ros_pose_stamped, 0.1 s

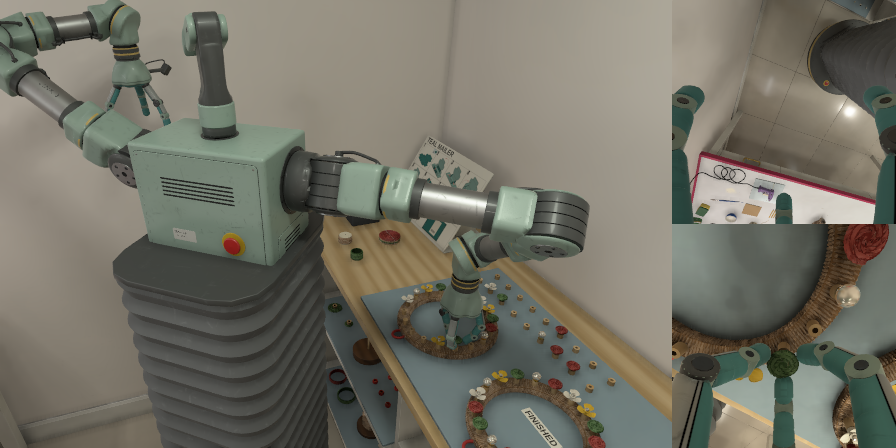R 202 -460 887, 0 0 -100, -67 -74 0, 28, tips 0 -22 146, 19 11 146, -19 11 146. L 264 399 1318, 0 0 -100, 0 -100 0, 142, tips 0 82 147, 71 -41 147, -71 -41 147. Base. Camera -695 -488 1657, 83 30 -48, 34 -94 -1
right_pose: {position: {x: 0.2016, y: -0.4595, z: 0.8874}, orientation: {x: 0.932, y: -0.362, z: -0.002, w: 0.001}}
right_gripper: {position: 0.0275}
right_thumb: {thumb_x: 0.0000, thumb_y: -0.0223, thumb_z: 0.1464}
right_index: {index_x: 0.0186, index_y: 0.0109, index_z: 0.1461}
right_middle: {middle_x: -0.0187, middle_y: 0.0105, middle_z: 0.1464}
left_pose: {position: {x: 0.2636, y: 0.3987, z: 1.3180}, orientation: {x: 1.000, y: 0.000, z: -0.001, w: 0.001}}
left_gripper: {position: 0.1421}
left_thumb: {thumb_x: 0.0000, thumb_y: 0.0820, thumb_z: 0.1466}
left_index: {index_x: 0.0711, index_y: -0.0410, index_z: 0.1465}
left_middle: {middle_x: -0.0711, middle_y: -0.0410, middle_z: 0.1465}
base: {forward: 0.0000, left: 0.0000, turn_left: 0.000}

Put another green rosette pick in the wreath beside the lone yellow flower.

right_pose: {position: {x: 0.2021, y: -0.4597, z: 0.8807}, orientation: {x: 0.932, y: -0.362, z: -0.002, w: 0.001}}
right_gripper: {position: 0.0128}
right_thumb: {thumb_x: 0.0000, thumb_y: -0.0169, thumb_z: 0.1441}
right_index: {index_x: 0.0151, index_y: 0.0074, index_z: 0.1446}
right_middle: {middle_x: -0.0140, middle_y: 0.0072, middle_z: 0.1444}
left_pose: {position: {x: 0.2639, y: 0.3986, z: 1.3179}, orientation: {x: 1.000, y: 0.000, z: 0.000, w: 0.001}}
base: {forward: -0.0001, left: -0.0001, turn_left: 0.000}
